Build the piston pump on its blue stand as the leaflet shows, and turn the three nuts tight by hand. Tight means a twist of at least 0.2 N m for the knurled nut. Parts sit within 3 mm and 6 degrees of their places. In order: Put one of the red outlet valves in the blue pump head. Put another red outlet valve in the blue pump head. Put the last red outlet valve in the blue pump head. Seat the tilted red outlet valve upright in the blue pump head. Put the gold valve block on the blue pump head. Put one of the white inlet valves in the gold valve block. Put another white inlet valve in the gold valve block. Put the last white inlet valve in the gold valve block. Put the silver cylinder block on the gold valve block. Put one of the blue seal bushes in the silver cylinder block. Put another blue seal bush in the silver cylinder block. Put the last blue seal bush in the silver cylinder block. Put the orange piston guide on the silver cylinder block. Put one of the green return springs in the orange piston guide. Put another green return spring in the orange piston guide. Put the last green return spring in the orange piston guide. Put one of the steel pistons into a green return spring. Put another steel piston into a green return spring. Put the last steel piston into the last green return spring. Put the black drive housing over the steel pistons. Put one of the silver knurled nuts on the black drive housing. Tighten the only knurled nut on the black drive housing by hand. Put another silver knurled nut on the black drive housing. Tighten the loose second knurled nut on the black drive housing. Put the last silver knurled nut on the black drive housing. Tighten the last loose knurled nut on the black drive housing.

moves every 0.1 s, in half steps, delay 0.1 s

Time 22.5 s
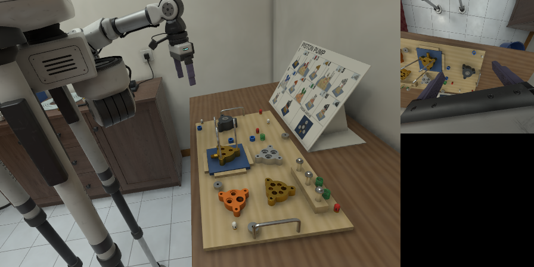C532 R483566449500600500459500591110e394523462

hold
B495502500
B484506500
B469512500
B456517500
B449520501
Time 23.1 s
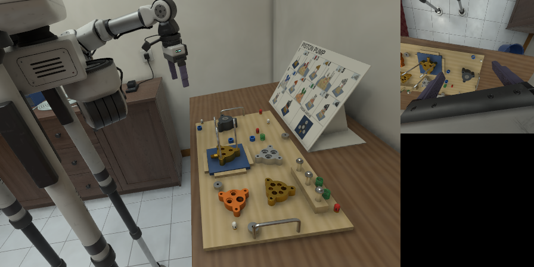C532 R475567449500600500459500591110e388523461

B450520501
B458516500
B472511500
B488505500
hold
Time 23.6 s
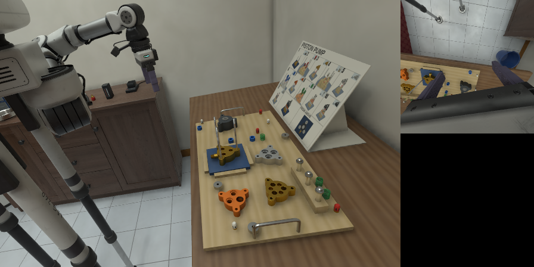C532 R451566448501600500459500591110e363523460

hold
hold
hold
hold
hold
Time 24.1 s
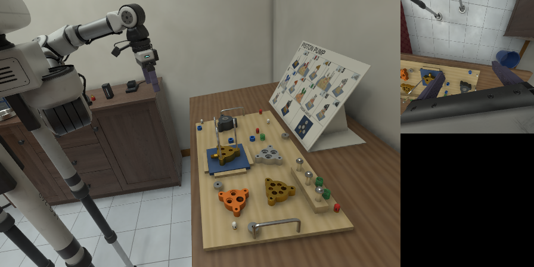C532 R452566448500600500459500591110e363523460

R520514499498496504460
R545530496497490508460
R578546492492480515460
R598554488487472521500e639500550
R611558486483464524460e661526551
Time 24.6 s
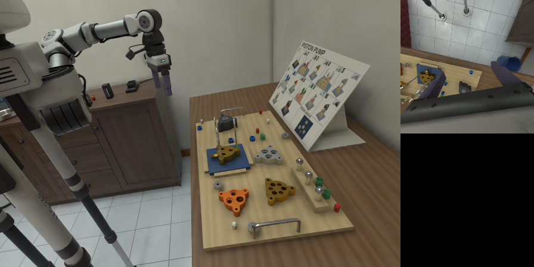C532 R463573447492600495450500586099e374520465

R615558483480460528460e658540541
R615558481474456527460e650542523
R617558481470452526460e638538508
R619558481469450524460e627548500
R622556479465450522467e618566495
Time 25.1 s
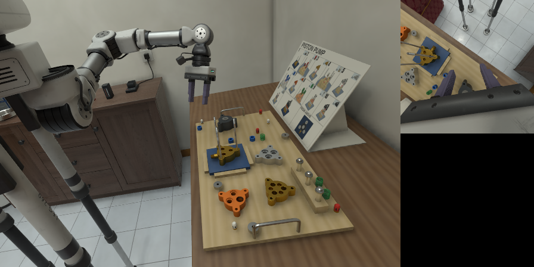C532 R493589442475591468421500561050e414529473

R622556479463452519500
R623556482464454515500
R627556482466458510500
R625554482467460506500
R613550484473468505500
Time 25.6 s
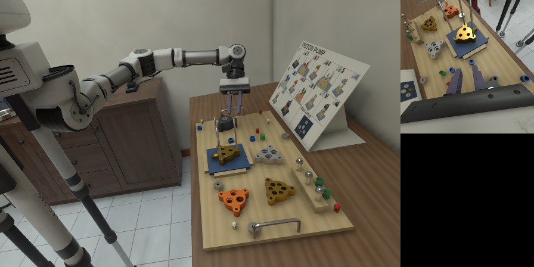C532 R525603436482572433403499526024e443549469

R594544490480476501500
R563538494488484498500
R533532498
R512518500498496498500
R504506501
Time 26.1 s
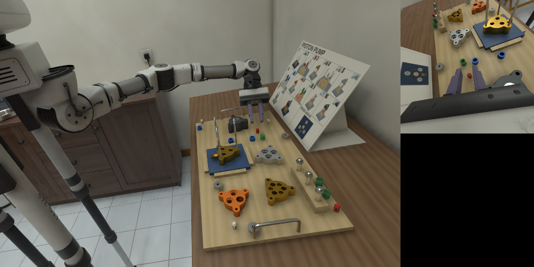C532 R542613434492562422401500511024e459563459

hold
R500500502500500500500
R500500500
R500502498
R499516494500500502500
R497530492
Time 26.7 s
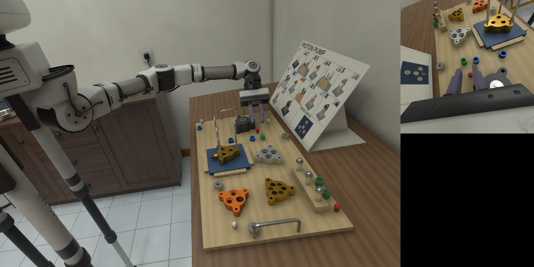C532 R542614434492562422401500510024e460563458

R497534494
R498526498500500500485
R500514500
R500508500
hold
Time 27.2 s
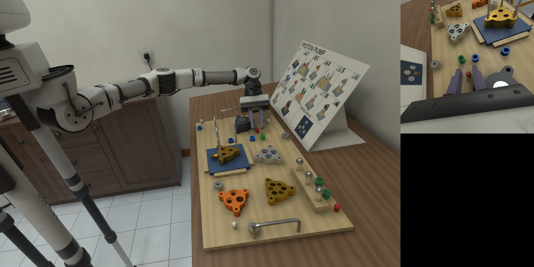C532 R542620433492561422401499510024e460566457

hold
R500502500500500500497
hold
R500502500500500500497
R500498500
R495482495500502500500e495482507
R486460486500504500500
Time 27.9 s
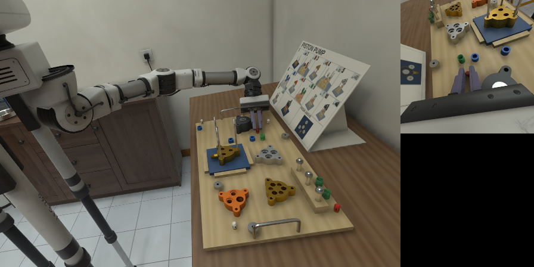C532 R542620433491561422401499510011e460567458

R460444467500514500500
R434440445500524500500
R420438433500532500500
R416438429498536500500
R415446425498536500500e469464518
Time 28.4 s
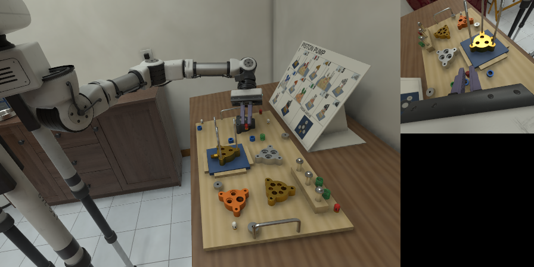C532 R528605421478562425404499528011e451558464

R417460423498532500500
R426488420500522500500
R438518419
R456536432498504502500
R472538450e496518501
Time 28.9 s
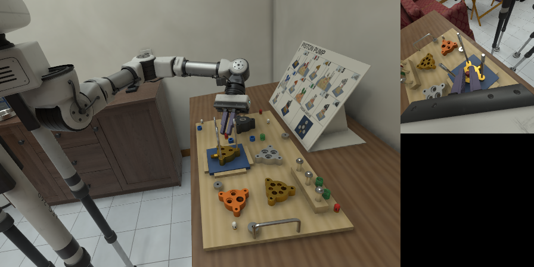C532 R509602401464562431411500546011e444554468

R486530470
R494520485
R499512496
hold
hold
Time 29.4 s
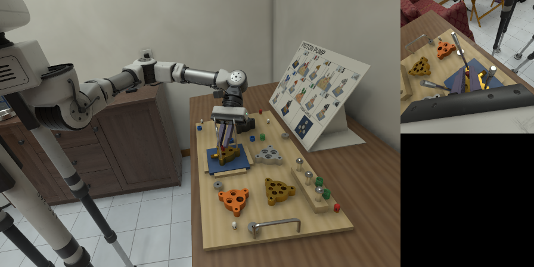C532 R506608395463561430412500547011e443557469

hold
R498504498
R499510496502500500500
R499510496
R500508498
R500508500
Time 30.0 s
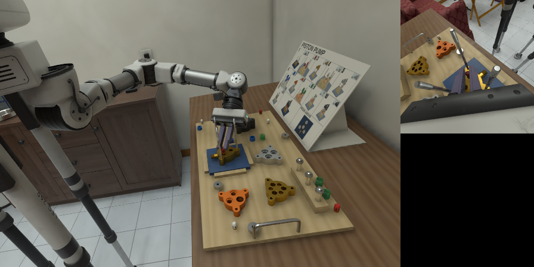C532 R506609395463562431411499547011e443557468

R500510500
R500510500
R500512500
R500510500
R500508500
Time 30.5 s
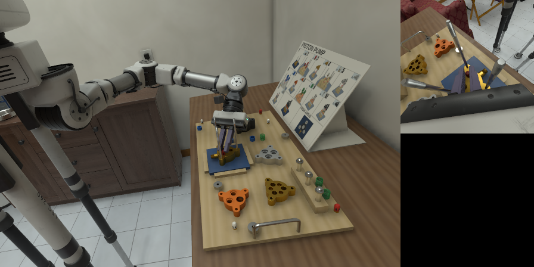C532 R506612395463562431411499547011e444559468

hold
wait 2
R500500500500500500504
hold
R500496500
R501476504
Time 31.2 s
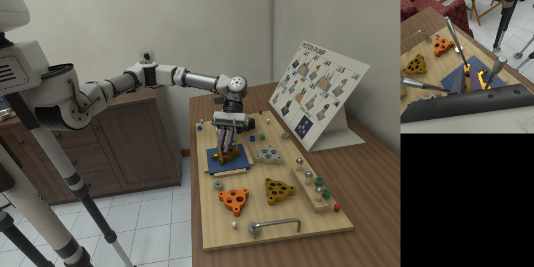C532 R506613395463562431412499547015e444559468

R508456517
R524448547
R542454578500496500500e508474499
R558470596500482500500e502482500
R565488603500466500500e492496503
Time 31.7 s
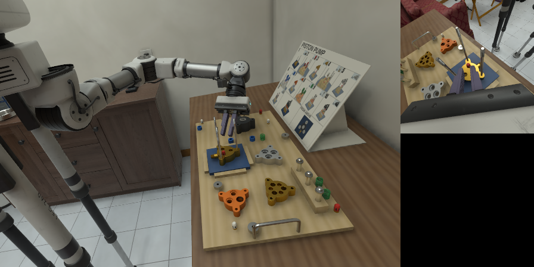C532 R512602406465562430410500544015e444554468

R569506606500452500500e481506508
R571518604498442500509e481512510
R573524604498436500500e472520511
R573526606500432500500e472524511
R575526608500432500500e475520507
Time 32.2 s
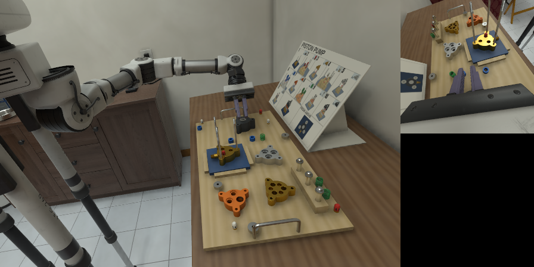C532 R530605433501561421400499499016e441556470

R574524610500432498500e483514506
R573528610500436498500e494516501
R571526610500442498500
R562522597500454498500
R548520579500468498500
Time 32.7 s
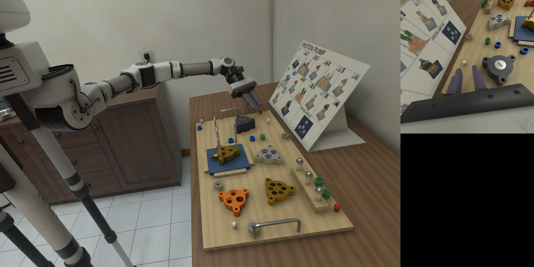C532 R549610461542560432415500447024e439560470

R532522550500480500500
R517524526
R507518507502496500500
R502508500
R500502500
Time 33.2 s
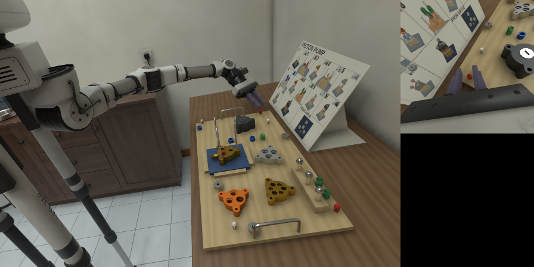C532 R555615470550560438422500437024e445564467

hold
R502502500
R502512500498500500500
R502524500
R502526500
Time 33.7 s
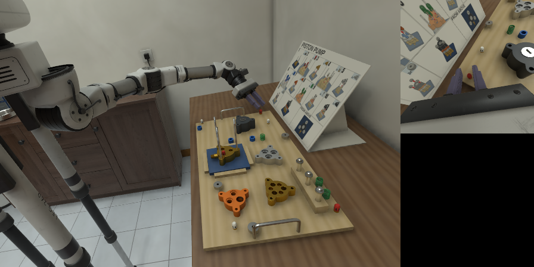C532 R555617471550560438423500437024e445565467

R502522500500500500485
hold
R500504500
hold
hold
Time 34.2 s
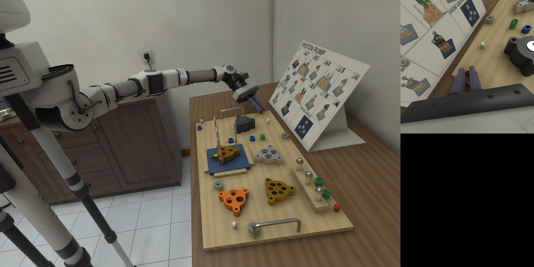C532 R555621471550560438423500437011e446568466

hold
R500496498500500502497
R499474496500502502500
R491450489500504500500
R471438462500514498500
R447440429500524500500e440458529
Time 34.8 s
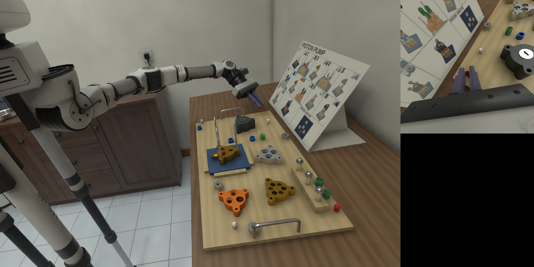C532 R554614469549560437421499438011e445565467

R432452402500532500500e438462526
R423466393498538500500e445472521
R420474389498542500500
R418478389500544502500
R420470389500544500500
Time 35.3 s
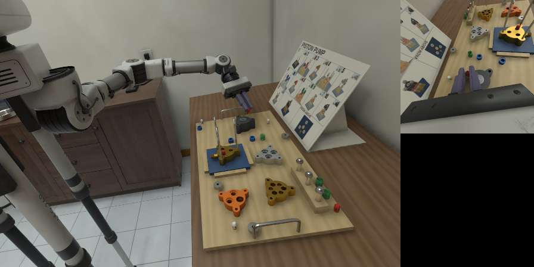C532 R535603443528560425406500465011e430557473

R418474389498542500500
R422480389498538500500e483486504
R427488390498532500500e490488503
R444510390498524500500e499498504
R463532398498514502500
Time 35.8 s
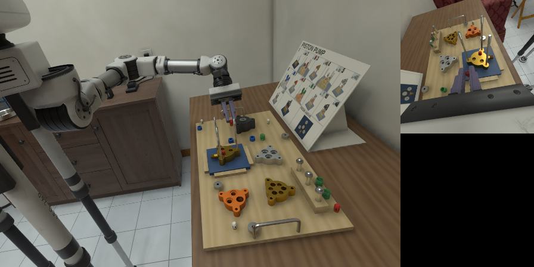C532 R515598415503560420400501497011e424552475

R482542419500506502500
R495538443500502500500
R500530466
R502520482
R503510494
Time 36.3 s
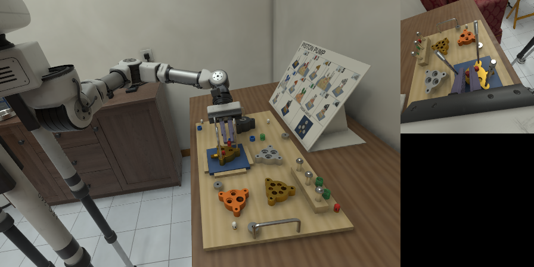C532 R512608399499560420400500501011e427556474

hold
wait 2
R502504502
R502510502
R502514500
R502512500
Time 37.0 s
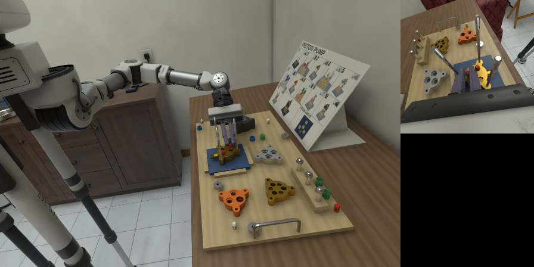C532 R513609399499560420400500501011e428557474

R500510500
R500512500
R500512500
R500508500
R500504500
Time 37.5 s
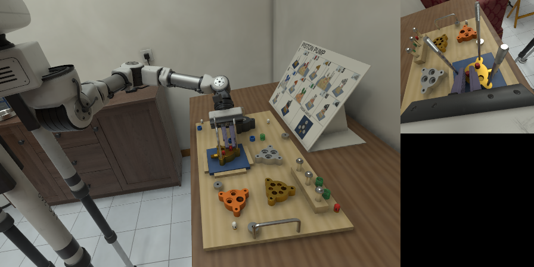C532 R513612399499560420400500501011e428559474

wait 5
R502500500
hold
hold
R502500500500500500504
hold
R499488504
R495464509
R492430513
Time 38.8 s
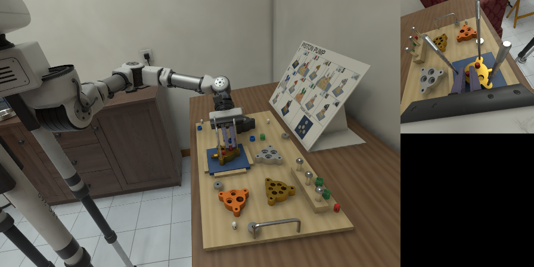C532 R513612399498560420400500502011e428559474

R495398509
R498380500504506501500e500426498
R503376492510514499500e522414489
R520404472518528498500e566422472
R544454443527542495500e618438449
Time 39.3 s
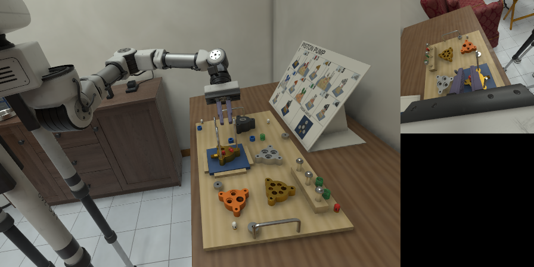C532 R512586400496563422400500506015e428544474

R562502423535552492509e649450424
R569532420538556489500e649466408
R566540424539558483500
R565542430537558479500
R567542434536558472500
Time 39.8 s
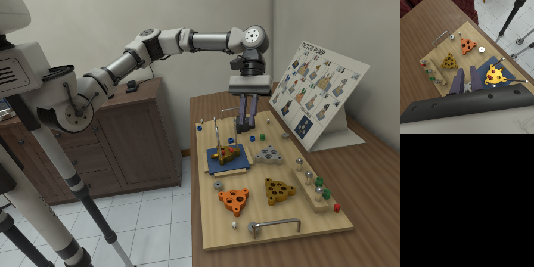C532 R526585382473583452413500549022e461532454

R567542436532558470500
R569540434529558465500
R571540433527560463500e557492404
R574540429523560461500e546496411
R578540425517558460500e539506418
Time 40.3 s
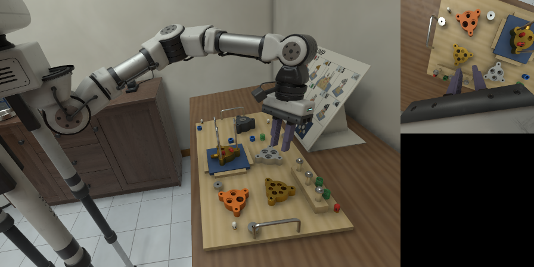C532 R543595365483598490449500586024e482530428

R583542420511558459500
R586544412507556459500
R577552419505550462500
R558564439502540470500
R537564464499526478500
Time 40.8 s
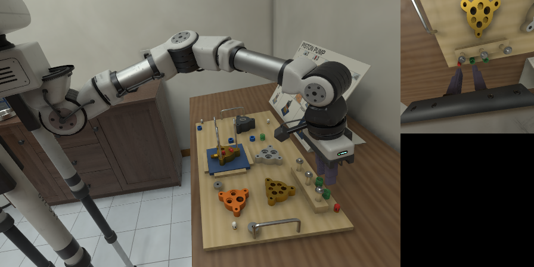C532 R563606343515599500497500600024e491535408

R518554484498514488500
R506534497499506494500
R500518500
hold
hold
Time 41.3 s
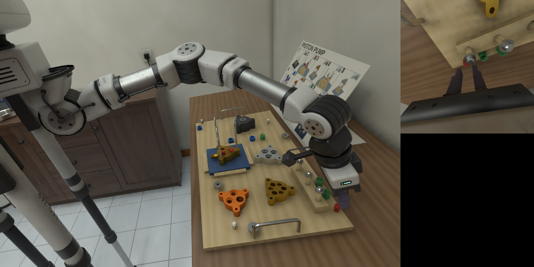C532 R568617338526597497510500599024e493541405

hold
R500512500
R498524500
R498526500
R498520500500500500485
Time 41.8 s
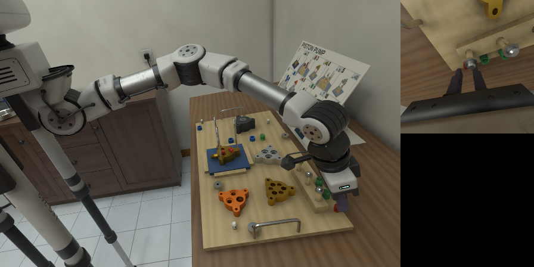C532 R568620338526597497510500599024e493543405

hold
R500504500
hold
hold
R500500500
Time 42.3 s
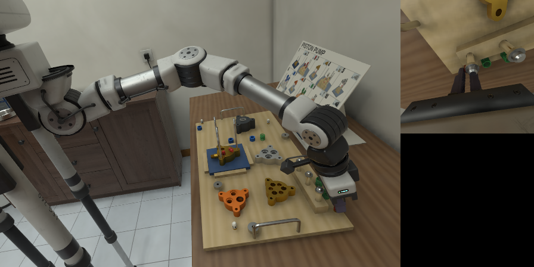C532 R568622338526597497510500599011e493544405

R500496500
R500476500500498500497
R500448502500494500500
R497416506500486500500
R488400515500478500500
R464418542500470500500
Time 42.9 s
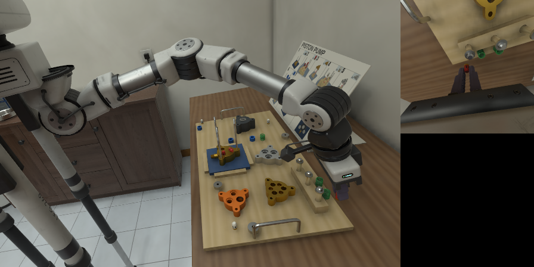C532 R568609339526597499503500600011e492539406

R440454573500462500500
R425492593500458502500
R419516596500456502500e457474587
R417526598502458502500e456494587
R419530596500460502500
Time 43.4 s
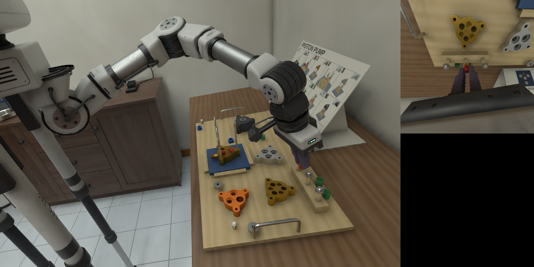C532 R551602359525596508469500595011e483526423

R426544587500464502500
R436556574500468502500
R458562547500476502500
R479560523500486502500
R493546507500494500500
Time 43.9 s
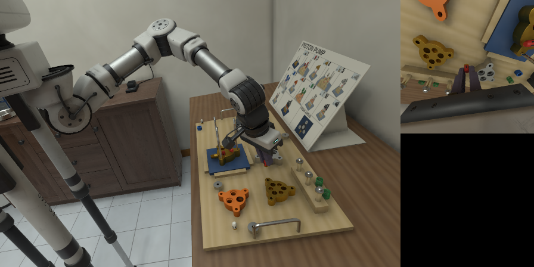C532 R536615377522597514444501583011e474527439

R498528502
R498512500
hold
R500500500
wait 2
R500506500
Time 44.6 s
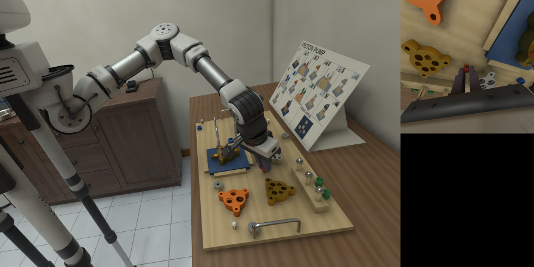C532 R536620378522597515443500582011e475530439

R500512500502500500513
hold
hold
hold
R500500500498500502500
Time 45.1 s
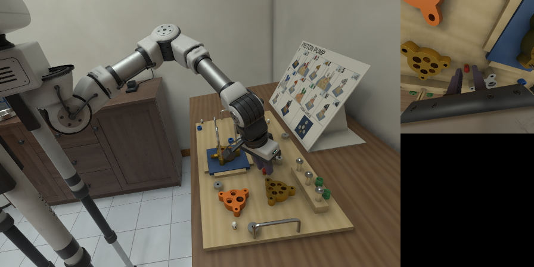C532 R536622378521596515443500582024e475531439

R500500500491500511500
R498502498483500522500
R497502496475500537500
R495500493468500548500
R493498493461498553500
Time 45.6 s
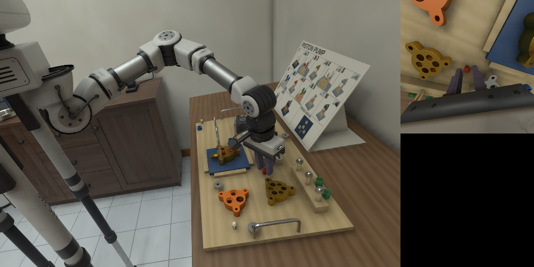C532 R535622377502600502443499582024e475535441

R493496495459498555500
R495494495461500555500
R497492494461500555500
R499494496463500550500
R500496500470500543500
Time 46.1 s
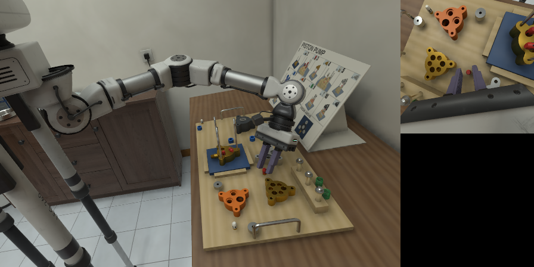C532 R533620376454583468442500582024e480554438

R502498502478500531500
R502500500485500522500
R500500500493500511500
R500500500
hold
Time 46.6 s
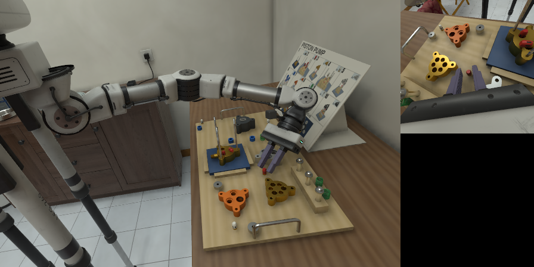C532 R534620376438565457442500582024e485564429

hold
R496502499
R494504499502500500485
hold
hold
R500500500
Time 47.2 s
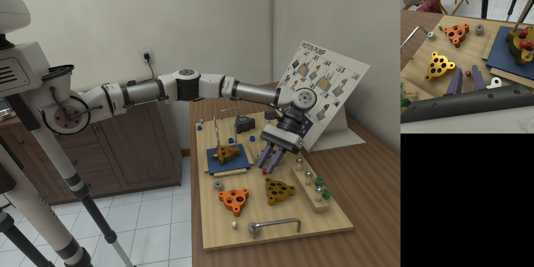C532 R533621376438566457442499582024e484564429

hold
hold
R500496500
R500476500
R500450500500500500497
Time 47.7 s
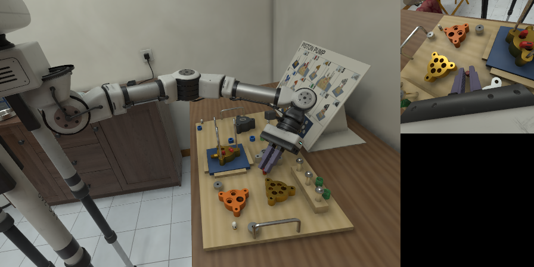C532 R533620376438566457442499582011e484564429

R500418500
R498394502
R486386514
R468392528e470440545
R447414552e449448568
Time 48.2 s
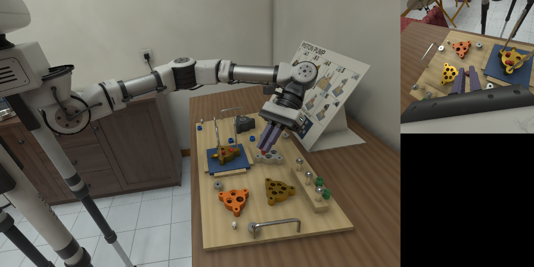C532 R532599377438566457442499582011e483554433

R429438569e435458580
R417458580e421446583
R415474580e420454574
R426514571498500502500e427486563
R442558557
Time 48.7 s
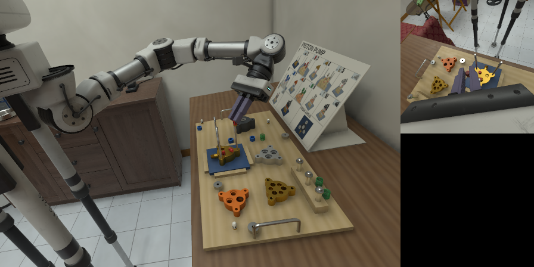C532 R514583394439567457442499582011e465540453

R467590534
R486598512
R496584501
R498564500e504526499
R496540499
